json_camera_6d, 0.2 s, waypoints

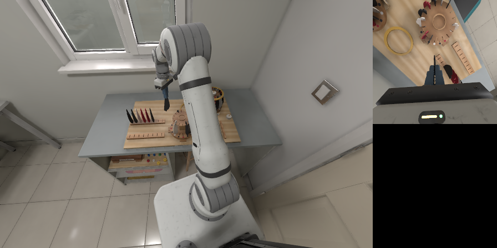R -122 -169 797, 0 69 72, -46 64 -61, 2. Base. Head -20 52. Camera 760, 0 -62 -78
{"arm": {"position": [-0.122, -0.169, 0.797], "rotation": [0.888, 0.331, -0.319, -0.460, 0.643, -0.613], "gripper": 0.002}, "base": [0.000, 0.000, 0.000], "head": [-0.355, 0.902]}

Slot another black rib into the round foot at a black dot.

{"arm": {"position": [-0.090, -0.185, 0.787], "rotation": [0.999, 0.035, -0.034, -0.049, 0.750, -0.660], "gripper": 0.000}, "base": [0.000, 0.000, 0.000], "head": [-0.354, 0.902]}
